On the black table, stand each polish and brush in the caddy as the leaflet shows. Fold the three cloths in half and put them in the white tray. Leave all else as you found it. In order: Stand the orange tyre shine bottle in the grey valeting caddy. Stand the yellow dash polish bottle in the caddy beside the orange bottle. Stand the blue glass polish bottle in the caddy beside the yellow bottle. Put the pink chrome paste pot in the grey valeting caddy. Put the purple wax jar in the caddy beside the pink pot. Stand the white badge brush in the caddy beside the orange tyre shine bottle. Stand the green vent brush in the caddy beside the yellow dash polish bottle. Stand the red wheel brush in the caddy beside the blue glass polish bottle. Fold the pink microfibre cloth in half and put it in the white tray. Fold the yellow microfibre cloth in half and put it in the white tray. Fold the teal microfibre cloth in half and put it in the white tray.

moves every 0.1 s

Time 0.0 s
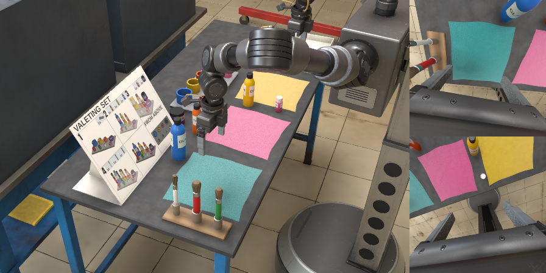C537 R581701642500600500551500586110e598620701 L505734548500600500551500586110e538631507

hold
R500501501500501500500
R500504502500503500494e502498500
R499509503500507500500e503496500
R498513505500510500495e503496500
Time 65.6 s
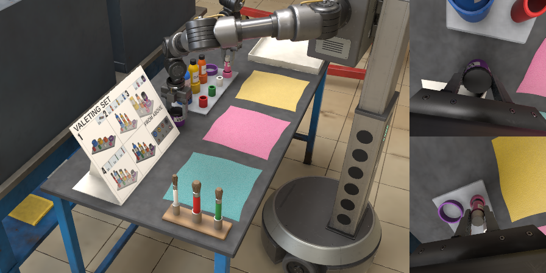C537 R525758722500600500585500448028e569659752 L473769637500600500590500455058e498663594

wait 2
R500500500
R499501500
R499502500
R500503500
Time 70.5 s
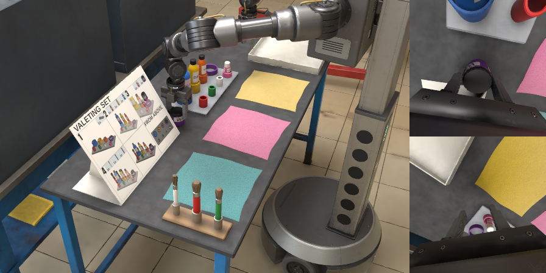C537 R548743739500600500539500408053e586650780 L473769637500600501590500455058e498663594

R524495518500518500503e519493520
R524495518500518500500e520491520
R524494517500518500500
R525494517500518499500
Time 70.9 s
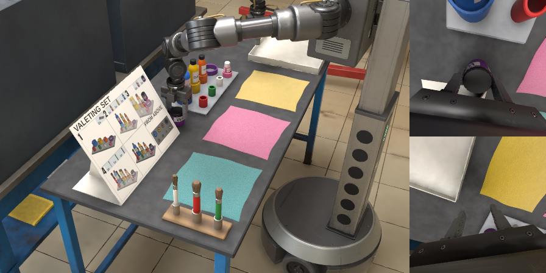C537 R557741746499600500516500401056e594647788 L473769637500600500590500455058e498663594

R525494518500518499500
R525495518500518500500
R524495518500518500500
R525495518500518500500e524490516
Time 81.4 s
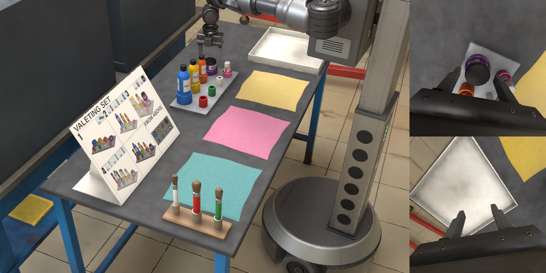C537 R597733775500600500423500437059e640641811 L505756731500600500597500477075e531665678

L500456499
L500453499
L500455496
L500460490500498500500
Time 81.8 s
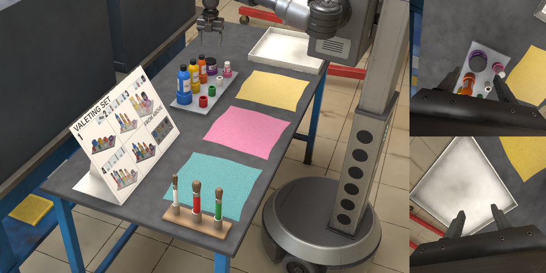C537 R597733775500600500423500437059e640641811 L505739731500600500597501476075e526652675

L500468481501495500496e476471471
L499479472503491500500e469473460
L498488465505487501495e466480453
L498495460505485501497
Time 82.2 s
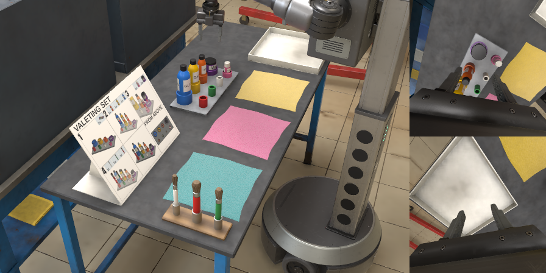C537 R597732775500600500423500437059e640641811 L505729721498600504599502487070e516641661

L499498457506484501495
L499499455506484501500
L499499454506484501497
L499499455505485500500
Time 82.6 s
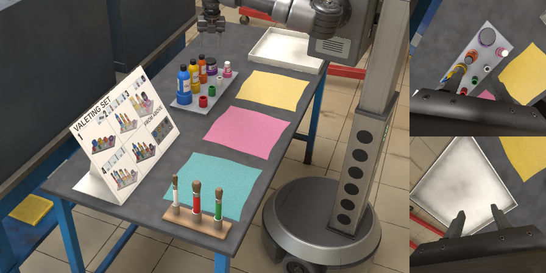C537 R597733775500600500423500437059e640641811 L504729704494599511599505510062e504642639

L498499455505485500497
L498499455505485501500e489499450
L498499455505485501497e492501451
L499499455505485501500e494501449
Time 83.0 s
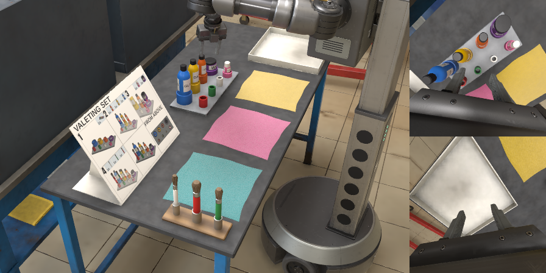C537 R597733775500600500423500437059e640641811 L503728687490598517595505530056e499642618

L498499454505485501497
L498499454505484501500
L498498454505484501497
L498498454505485501500
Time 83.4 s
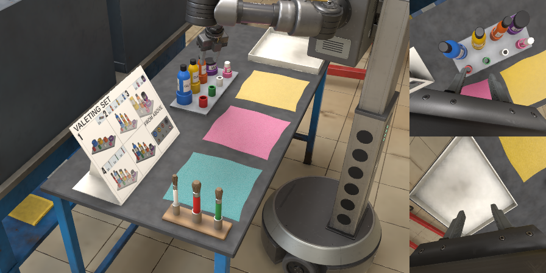C537 R597733775500600500423500437059e640641811 L503728669484596521587503550050e498644598

L498498455505485501500
L498499458505486501500
L498499463504487501497e510502459
L498499472503490501500e509501471
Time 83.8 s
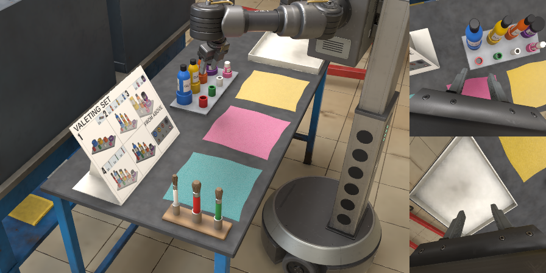C537 R597732775500600500423500437059e640641811 L502727652478595524575500566047e502646579

L499499481502493501500e507499480
L500500491
L500500497
hold
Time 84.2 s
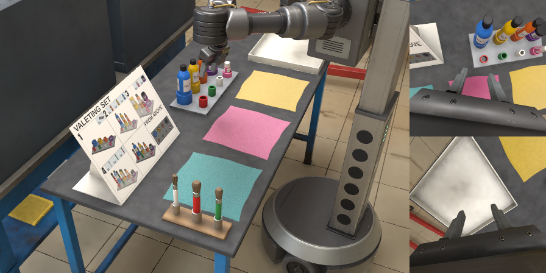C537 R597733775500600500423500437059e640641811 L502727647476594525571500570047e504645574

hold
hold
B500500504
B500500517
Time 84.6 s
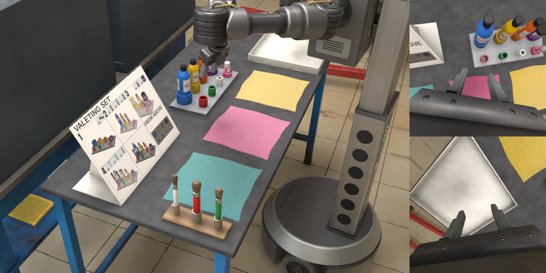C537 R596733775500600500423500436059e640641811 L502727646476594524571500571047e504646573

B500500535
L499500498 B500500551
R498499497 L499500496 B500500561
B500500564
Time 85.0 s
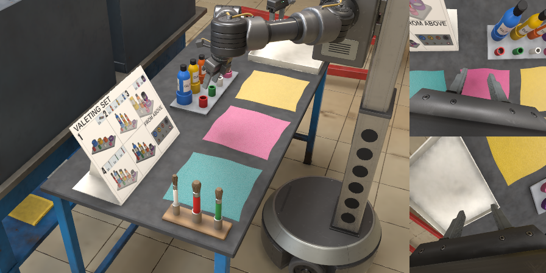C537 R578733766500600500434500425059e619641810 L504727624473594520559500581047e516646555

B500500564
R500500501 B500500556
B500500543
R501500501 B500500526
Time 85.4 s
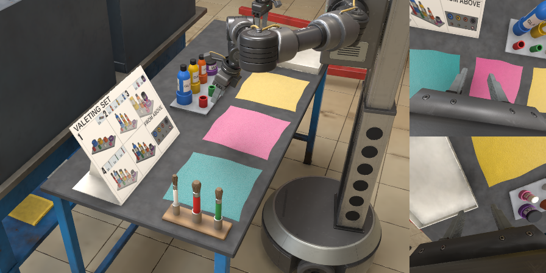C537 R562732756500600500445500416059e592641804 L510727605470594516547500588047e535646536

L500500502
R502500502 L500500503
hold
hold
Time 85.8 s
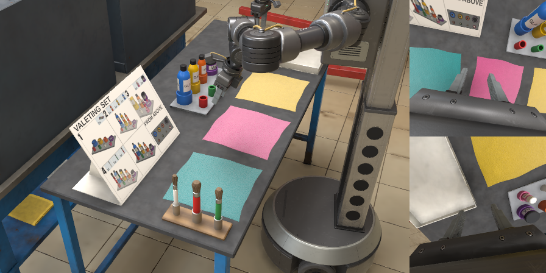C537 R561733755500600500447500415059e590641803 L511727603470594516545500589047e537646534

hold
hold
L498501494500499500500
L495502489500498501500
